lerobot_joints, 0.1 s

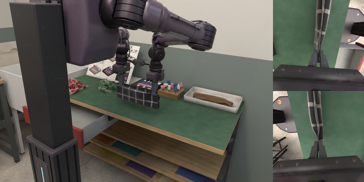R joints 70 31 -90 94 -80 -18 59, 445 -108 951, 0 0 -100, 100 5 0, 3. L joints 70 32 -90 96 -80 -19 65, 436 110 951, 0 0 -100, -100 -4 0, 8. Torso joints 877. Base. Camera -501 -655 1404, 76 53 -38, 58 -81 2
{"right_j1.pos": 69.7, "right_j2.pos": 31.1, "right_j3.pos": -90.0, "right_j4.pos": 94.0, "right_j5.pos": -80.3, "right_j6.pos": -18.1, "right_j7.pos": 58.7, "right_grip.pos": 3, "left_j1.pos": 69.6, "left_j2.pos": 32.4, "left_j3.pos": -90.4, "left_j4.pos": 96.3, "left_j5.pos": -80.2, "left_j6.pos": -18.6, "left_j7.pos": 64.7, "left_grip.pos": 7, "t1.pos": 876.5, "forward.pos": 0.0, "left.pos": 0.0, "turn_left.pos": 0.0}

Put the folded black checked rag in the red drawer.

{"right_j1.pos": 69.7, "right_j2.pos": 31.1, "right_j3.pos": -90.0, "right_j4.pos": 93.9, "right_j5.pos": -80.4, "right_j6.pos": -18.1, "right_j7.pos": 58.7, "right_grip.pos": 0, "left_j1.pos": 69.6, "left_j2.pos": 32.4, "left_j3.pos": -90.4, "left_j4.pos": 96.2, "left_j5.pos": -80.2, "left_j6.pos": -18.6, "left_j7.pos": 64.6, "left_grip.pos": 4, "t1.pos": 876.5, "forward.pos": -24.9, "left.pos": 47.6, "turn_left.pos": 0.1}
